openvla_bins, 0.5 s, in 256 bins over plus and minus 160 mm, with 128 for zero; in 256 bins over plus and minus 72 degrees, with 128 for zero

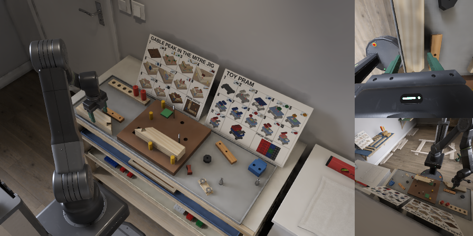R -379 -16 1550, 0 66 76, 59 -61 53, 71. Base. Camera 1226, 0 -66 -75

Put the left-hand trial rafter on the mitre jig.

128 142 144 128 128 128 164 128 128 128
